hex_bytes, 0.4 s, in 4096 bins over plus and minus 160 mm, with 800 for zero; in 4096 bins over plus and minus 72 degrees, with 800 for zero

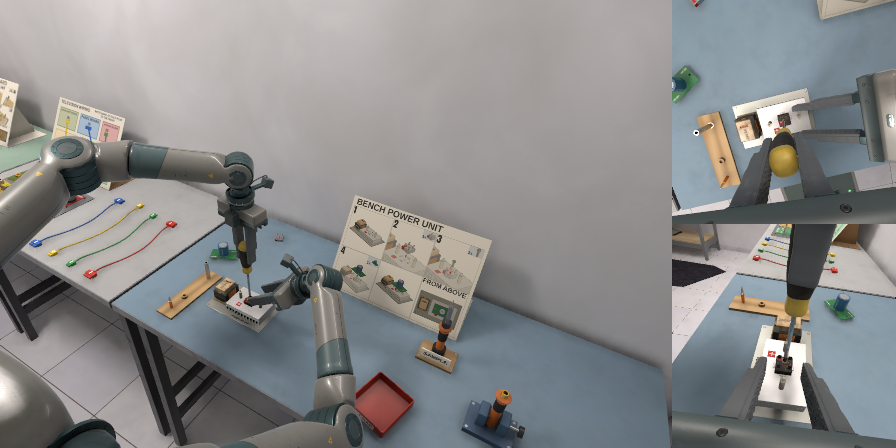R -169 857 855, -69 61 39, 49 0 87, 47. L -202 734 877, 1 100 0, 82 0 -57, 29. Base. Camera 938, 3 58 82, 100 -5 0

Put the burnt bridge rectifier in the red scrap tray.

800800800800800800A177F47F27FF8067FC2ADDAD800800800
